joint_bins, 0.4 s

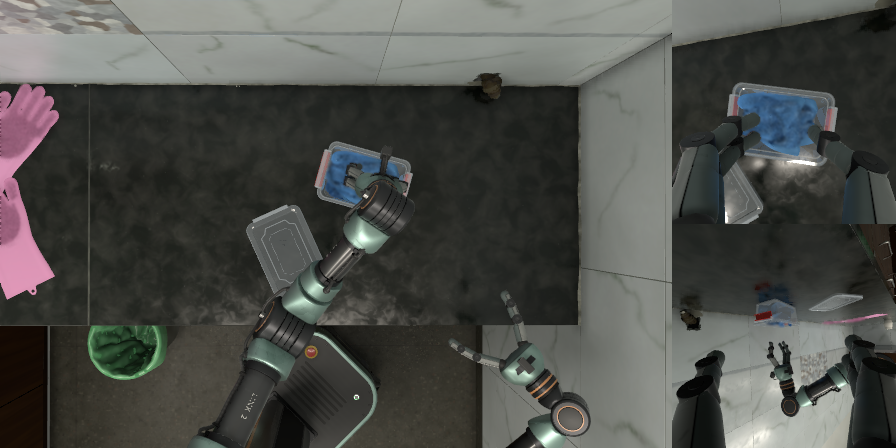R joints 36 -6 69 63 -91 -164, 606 32 173, 4 93 -36, -100 5 0, 126, tips 0 -76 146, 12 74 147, -12 73 147. L joints 48 15 72 -1 -106 113, 662 407 178, 22 23 -95, 56 -82 -7, 52, tips 0 35 146, 12 -34 147, -12 -34 147. Torso joints 759. Camera 524 397 1198, 1 -1 -100, 71 -71 1

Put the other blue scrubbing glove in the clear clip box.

128 128 129 128 128 128 255 128 128 128 128 128 128 128 128 128 125 124 137 123 127 130 116 128 131 128 128 125 128 128 125 128 128
